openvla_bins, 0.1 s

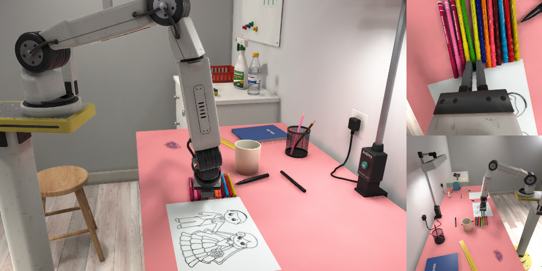R 10 160 962, -1 57 82, 100 0 1, 7. Camera 502, 1 -94 -35

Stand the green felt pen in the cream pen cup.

128 122 126 128 128 128 1
